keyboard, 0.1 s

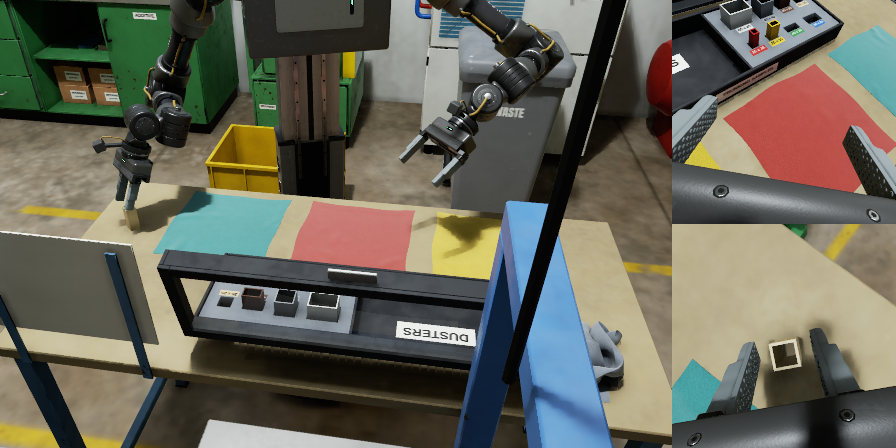R -532 799 1178, -32 91 -27, -65 1 76, 45. L 191 664 1105, -70 57 -43, -52 0 85, 110. Base. Camera 884, 0 60 80, 100 0 0

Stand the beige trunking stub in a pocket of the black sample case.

R> a1 f6 s1
